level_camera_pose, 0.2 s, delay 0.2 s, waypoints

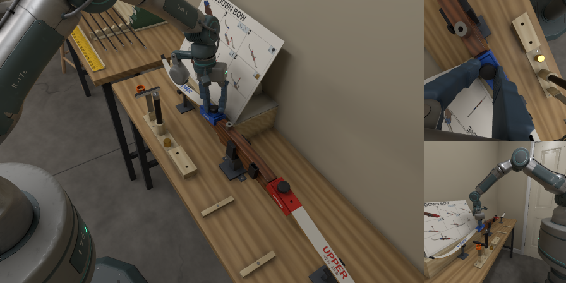R 10 679 732, 11 98 -18, -95 15 26, 30. Base. Camera 843, 2 76 66, 100 -3 0
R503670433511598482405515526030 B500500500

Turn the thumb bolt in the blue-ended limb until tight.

R505670436511598482470520593000 B501500500
